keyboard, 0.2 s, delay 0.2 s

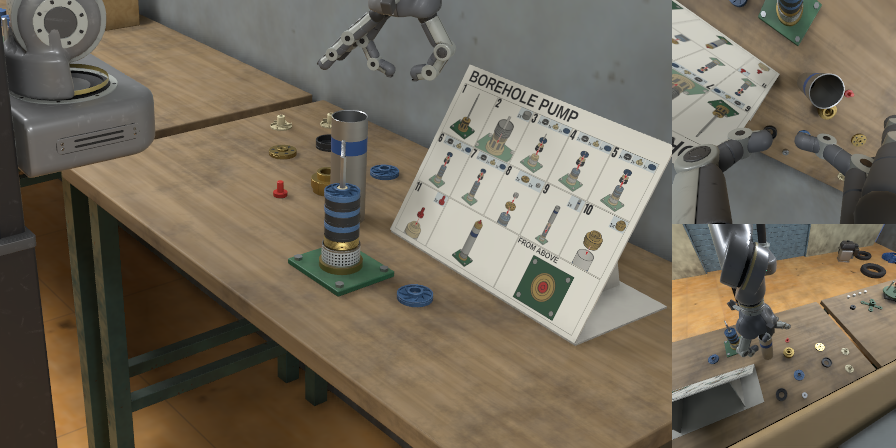R 118 557 1698, 0 100 -1, -91 0 41, 26, tips 0 -26 158, 30 125 157, 0 23 160, -30 124 157. Base. Camera 806, 1 44 90, 100 -2 0

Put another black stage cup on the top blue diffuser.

> d1 s1 x1 B 0 0 -0.1
